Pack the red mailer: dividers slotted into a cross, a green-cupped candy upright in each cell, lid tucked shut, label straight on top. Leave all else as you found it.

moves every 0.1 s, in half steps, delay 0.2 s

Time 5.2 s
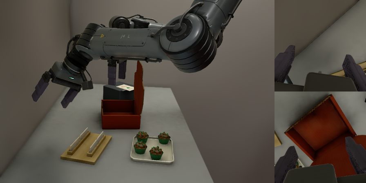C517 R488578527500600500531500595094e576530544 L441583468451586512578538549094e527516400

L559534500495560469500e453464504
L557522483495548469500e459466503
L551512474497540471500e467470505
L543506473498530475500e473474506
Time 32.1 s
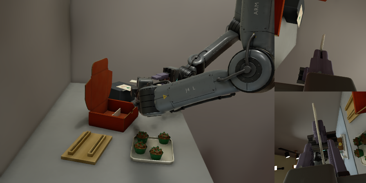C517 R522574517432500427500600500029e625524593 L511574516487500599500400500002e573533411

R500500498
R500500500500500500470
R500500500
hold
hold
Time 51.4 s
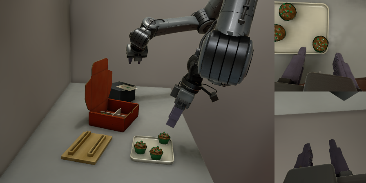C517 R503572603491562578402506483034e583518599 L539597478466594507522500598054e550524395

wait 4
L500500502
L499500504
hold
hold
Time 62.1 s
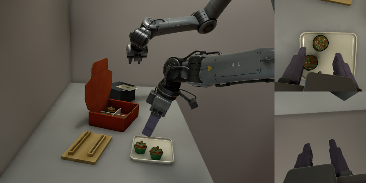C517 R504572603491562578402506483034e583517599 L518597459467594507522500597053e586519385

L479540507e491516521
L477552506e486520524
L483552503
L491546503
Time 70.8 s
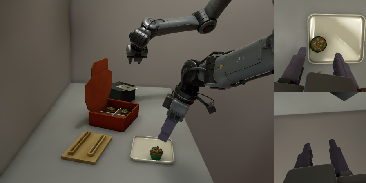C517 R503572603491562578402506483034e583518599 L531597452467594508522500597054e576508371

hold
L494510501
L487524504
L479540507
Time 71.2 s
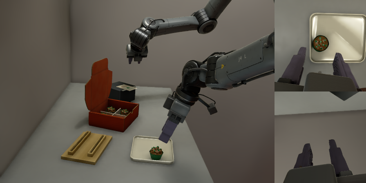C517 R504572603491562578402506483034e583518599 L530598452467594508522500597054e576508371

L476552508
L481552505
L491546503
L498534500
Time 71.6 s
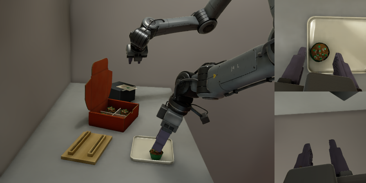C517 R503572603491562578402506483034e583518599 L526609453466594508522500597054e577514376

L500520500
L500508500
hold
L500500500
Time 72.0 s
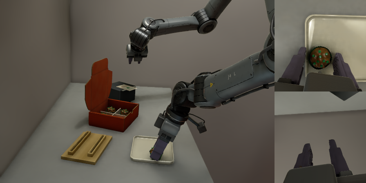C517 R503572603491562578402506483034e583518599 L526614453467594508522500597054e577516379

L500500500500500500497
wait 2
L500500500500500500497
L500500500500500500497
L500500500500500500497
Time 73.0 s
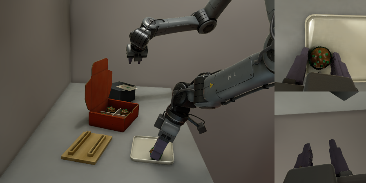C517 R503572603491562578402506483034e583518599 L526614453467594508522500597043e577516379

hold
L500500500500500500497
hold
hold
L500500500500500500497
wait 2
L500488500
L500472502
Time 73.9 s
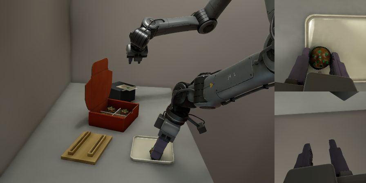C517 R503572603491562578402506483034e583518599 L526614453467594508522500597041e577516379

L495454505
L489442516
L478444537e483508507
L466454557
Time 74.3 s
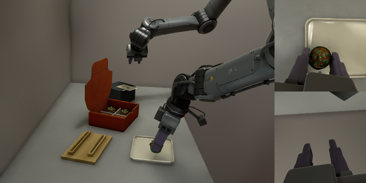C517 R504572603491562578402506483034e583518599 L525604455467594508522500597041e577514376

L457468574500502500500
L454484582500504500500
L452494583500504500500
L452498585500504500500
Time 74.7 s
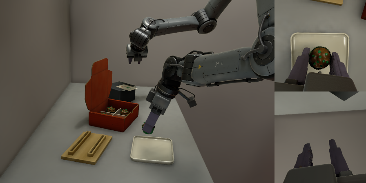C517 R504572603491562578402506483034e583518599 L516597470467594508524500597041e572522386

L451500587500504500500
L451500587500504500500
L454500586500504500500
L454500584500504500500
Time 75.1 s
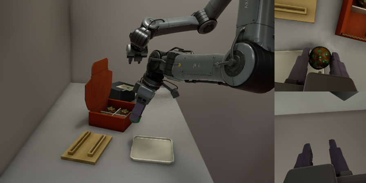C517 R503572603491562578402506483034e583518599 L505597489467594509527500596041e564531404

L454500582500504500500
L457500576500504500500
L468500558
L480500535502502500500
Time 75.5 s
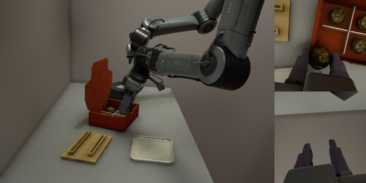C517 R503572603491562578402506483034e583518599 L495597507467594510530501596041e555535422

L491500515
hold
hold
L498512500
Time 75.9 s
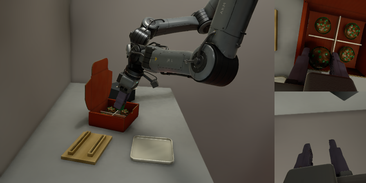C517 R504572603491562578402506483034e583518599 L492597512467594511530500595041e554535427

L496528499
L496548501500502500500
L496558501
L498556502
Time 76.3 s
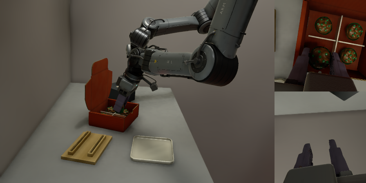C517 R503572603491562578402506483034e583518599 L491604512467594511531500595041e554535429

L500546500
L500528498
L500514500500500500507
L500506500
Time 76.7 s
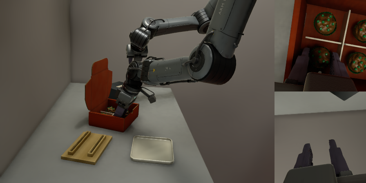C517 R504572603491562578402506483034e583518599 L491613512467594511531500595041e553535432

hold
hold
hold
hold
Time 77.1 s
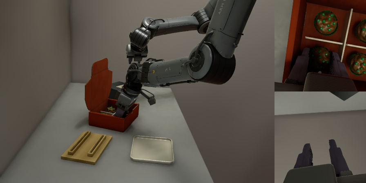C517 R503572603491562578402506483034e583518599 L491614512467594511531500595048e553535432

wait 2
L500490500
L500478500
L500456500
L500436500498500502497
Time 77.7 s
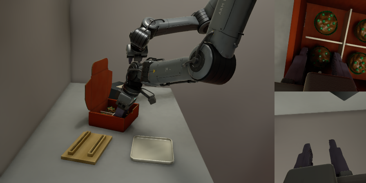C517 R503572603491562578402506483034e583518599 L491612512467594511531500595048e554535431

L497424493493504507500
L494422489486508512500
L493426481477514518500
L490434476468522521497
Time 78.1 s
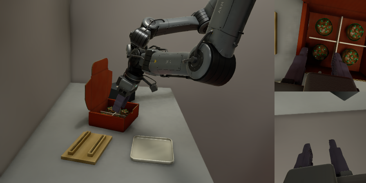C517 R504572603491562578402506483034e583518599 L491596511463593507534507594045e549533425

L486444471464526520500
L486448471464528520497
L484452473465532517500
L482458477466536511497
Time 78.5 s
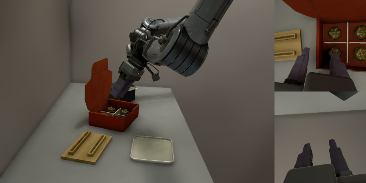C517 R503572603491562578402506483034e583518599 L489583505448585493547535581039e528524420

L481464481467538505500
R500500498 L480470485469540503500
R495500491496504499500 L478476484471542501500
R491500480490506500500 L476478486476544500500
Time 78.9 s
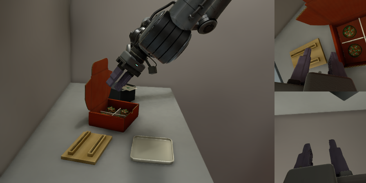C517 R503572603491562578402506483034e583518599 L484574500440580489564556553036e520518417

R483498467479510503500 L474482488478544496500
R477496454473514504500 L475488490479544494500
R474498447469516503500 L475492490478538488500
R473498443469516505500 L475494490477530482500
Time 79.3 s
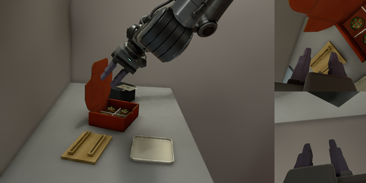C517 R500571596495573568401503490034e582522591 L479570498439579495578560517036e522517411

R471496443469516505500 L478498488472522473500
R471494443467516505500 L476500484469516467500
R469494442467516505500 L476500484472512463500
R469494440469516505500 L477498490478512464500
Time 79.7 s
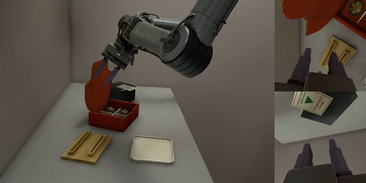C517 R494571583500588548400499503034e579528576 L474570495455589488589544491036e537528420

R469494440469516505500 L475496504491514468500
R469494440467516505500 L475494518505514470500
R469492440467516505500 L477492529513512472500
R469492440469516503500 L476490533518512475500
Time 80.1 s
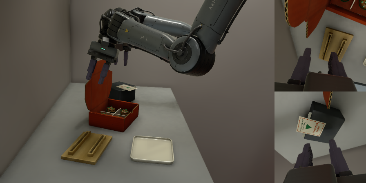C517 R487569570502597525401498516034e573528562 L469569495478596485596519478036e542531440

R469492442471516503500 L476490533520510475500
R471492445471514503500 L479492529518510477500
R478494460479510505500 L484494524515508482500
R488496476488508502500 L489496516510504489500
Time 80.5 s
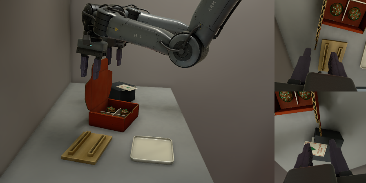C517 R480568557501600501404501527034e567526550 L464568502497600500596503471036e541528457

R496498489494504501500 L497498508
L500498502500500500500
R500500500
hold
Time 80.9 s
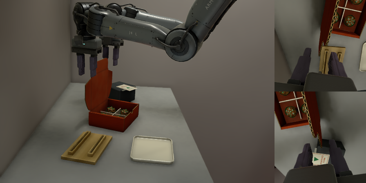C517 R478567553499600495405501531034e566525547 L462567504502600505595499470036e539526461

R500502500 L500502500
R500512500 L500514500
R500526500 L500526500
R502538498 L502538502500502500500
R500544498 L502542502
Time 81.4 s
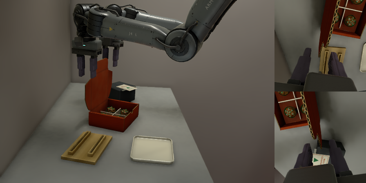C517 R478570553500600495405501531034e566525548 L462570504502600504595499470036e539526460

R500536498 L502534500
R500520500 L500522500
R500508500
L500502500
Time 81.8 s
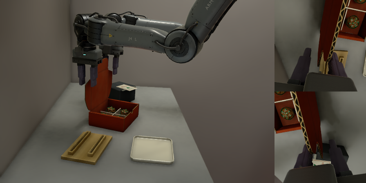C517 R478577553500600495405501531034e567526550 L463577505502600504595499469036e539527458

hold
R500500500500500500466 L500500500500500500464
hold
hold
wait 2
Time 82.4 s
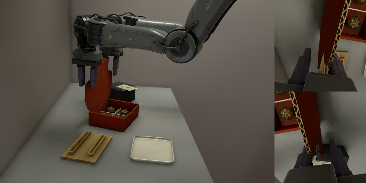C517 R479578553500600495405501531027e567526550 L463578505502600504595499469036e539527458

hold
hold
hold
hold
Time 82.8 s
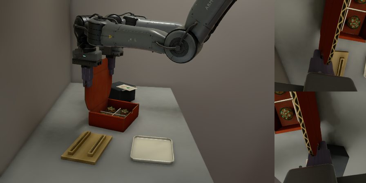C517 R479578553499600495405501531002e567526550 L463578505502600504595499469002e539527458

hold
R500500498500506500500 L502500500500494500500
R502500498500514502500 L504500501502488500500
R505500497500522502500 L506500499502478502500
R507500495500530502500 L508500499502470502500
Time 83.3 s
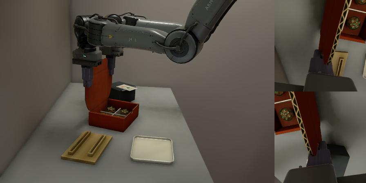C517 R479578553499600495407500536002e568527550 L463578505502600505596500473002e540527458

R509500495500534502500 L510500500502466500500
R509500493500536502500 L510500500502462500500
R509500493500538502500 L510500502502462502500
R507500493500538502500 L510500502502462502500
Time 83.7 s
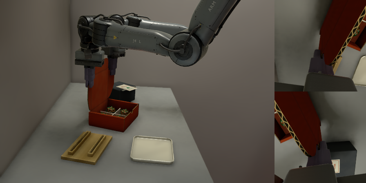C517 R481578552496600496418499557002e572529550 L465578504499600505600501498002e543529456

R507500493500538502500 L510500502502462500500
R507500493500538502500 L510500504502462500500
R507500493500538502500 L510500504502462502500
R506502491497538504500 L512500502502462502500
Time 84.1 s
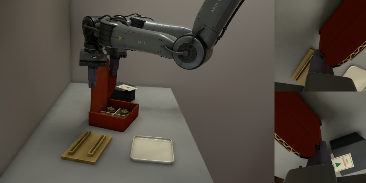C517 R482578551493600498438497578002e576530550 L467578504496600506596502527002e546531453

R506502491499538504500 L512502502504462503500
R508500491499538506500 L512502504506464503500
R510502491499536508500 L513502504505464505500
R512502490498536510500 L514504502507464507500
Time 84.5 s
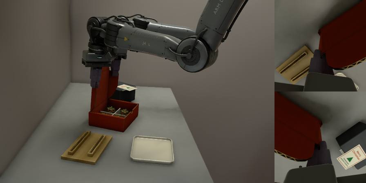C517 R484578549490599500463496593002e580532551 L469578505492599506585504553002e548532450

R512504488500536512500 L516504501507464509500
R512504488498536512500 L516504503507464509500
R510504489498534514500 L516506503509466510500
R512506490499532516500 L516506503510468512500
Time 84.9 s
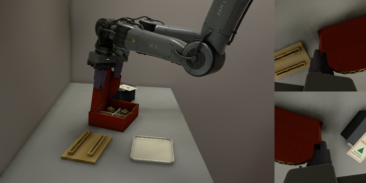C517 R486579547482598504490494599002e586534554 L473579505483598508567506574002e552534445

R516508488499532520500 L520508499512470514500
R518510487498530522500 L522510500514472516500
R518512487500526524500 L523512498515474521500
R520514489502522527500 L523516498517476523500
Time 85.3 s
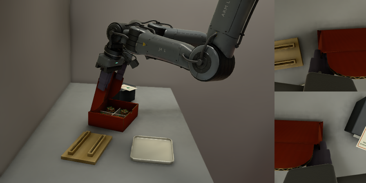C517 R489580544469595509515496599002e594535560 L477580505470595511547505588002e556536435

R522518489503516531500 L525518496516482525500e503496432
R524520490505512533500e529494547 L527522494516488529500
R524524490505508533500e524492538 L525524494515492531500
R524526490507506534500 L525526494515494531500
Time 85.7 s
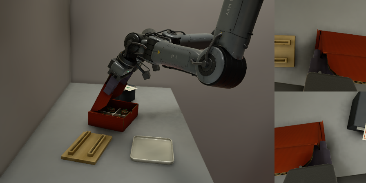C517 R494584542449585516529499596002e601534571 L482584505449585517533502594002e557535420

R521528493510502536500 L523528496513498534500
R521530493511500534500 L521530493513500534500
R519532495511500534500 L519532493511500534500
R517532495511502534500 L515534492511500534500
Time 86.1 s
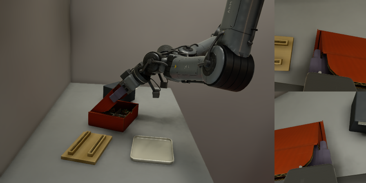C517 R499590540429567523531500595002e606533575 L487590503429567523531500595002e560534414

R515532496511502532500 L513534494511500532500
R511530498511500530500 L511530496511500530500
R506522499506500523500 L507524497508500524500
R504514501504502515500 L504516499506500513500
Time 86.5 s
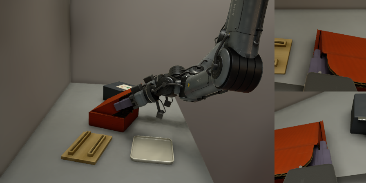C517 R502597539415544527530499595002e608535569 L490597502415544528531500595002e565535417

L500508498503498507500
R500502500500500502500
L500500500500500500500
hold
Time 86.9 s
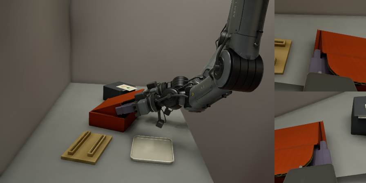C517 R503599539412537528531500595002e608536565 L491599502412537529531500595002e566535420

R500500500500502500520
hold
hold
hold
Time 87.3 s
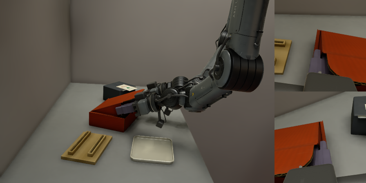C517 R503599539412537529531500595002e608536565 L491599502412537529531500595002e566535419

hold
hold
hold
R509496497
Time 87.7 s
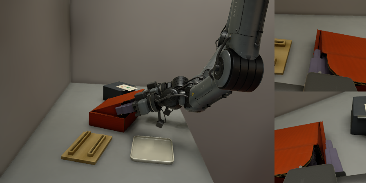C517 R503599539412537529531500595022e608536565 L491599502412537529531500595002e566535419

R519492495
R534488491e518498515
R544484493500498500500e525496520
R547484512
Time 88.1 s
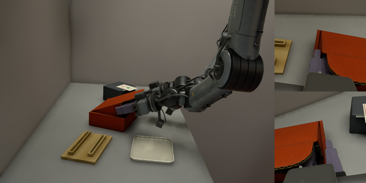C517 R507597538412537529531500595022e610536566 L491599502412537529531500595002e566536419

R543484531499500496500
R530480537496498487500
R519476530493494481500
R510468514492492474500
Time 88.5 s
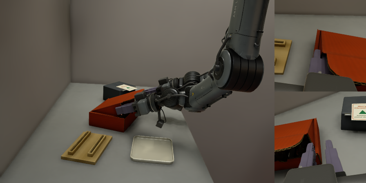C517 R516593543414542527530500595022e618533576 L491599502412537529531500595002e566535419

R505464497489490468500
R502460490489490466500e492480549
R504460490490490464500
R504462488488490464500
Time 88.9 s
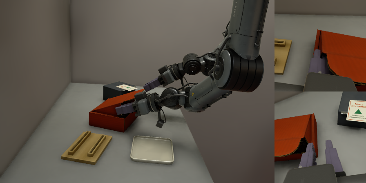C517 R518585543424563518523501597022e619528588 L491599502412537529531500595002e566535419

R502464486487490466478
R497470471489490466500
R491480454490490464500
R485492433490490464500
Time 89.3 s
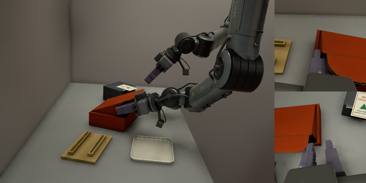C517 R518577539443582506516504599022e617526592 L491599502412537529531500595002e566535419

R481504420489490466500
R477510417489490468500
R477512427491492470500
R486520449495494479500
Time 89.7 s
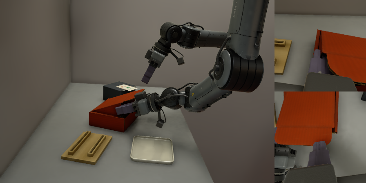C517 R514577523466594496511508599000e615536563 L491599502412537529531500595002e566536419

R492528472498496489500
R498528489
R499520496
R500510500
